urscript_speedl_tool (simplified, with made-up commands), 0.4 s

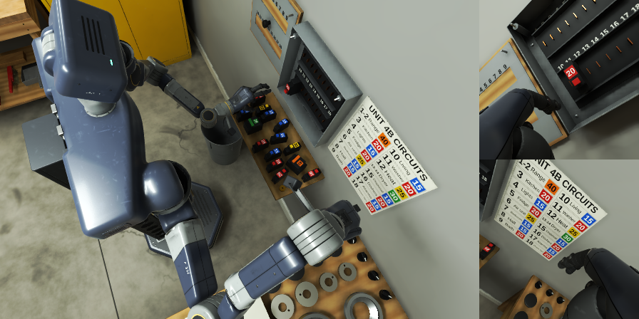R 229 651 118, 0 100 0, 90 0 45, 96, tips 15 -12 123, 24 105 124, 6 106 125, -10 40 66, -21 39 60. L 115 939 672, 73 55 41, -46 83 -31, 96, tips 15 12 123, 24 -103 125, 6 -107 125, -10 -40 66, -21 -39 60. Base. Camera 1989, 3 92 39, 100 -3 0

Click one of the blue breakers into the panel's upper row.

right: speedl(in_tool([0.000, 0.000, 0.000, 0.00, 0.00, 0.00]), a=5)
right: rq_move(0)
right: set_thumb([0.000, 0.000, 0.000])
right: set_index([0.000, 0.000, 0.000])
right: set_middle([0.000, 0.000, 0.000])
right: set_ring([0.000, 0.000, 0.000])
right: set_little([0.000, 0.000, 0.000])
left: speedl(in_tool([-0.063, 0.098, 0.013, -0.71, 0.00, 0.08]), a=5)
left: rq_move(0)
left: set_thumb([0.000, 0.000, 0.000])
left: set_index([0.000, 0.000, 0.000])
left: set_middle([0.000, 0.000, 0.000])
left: set_ring([0.000, 0.000, 0.000])
left: set_little([0.000, 0.000, 0.000])
set_base([0.000, 0.000, 0.000])
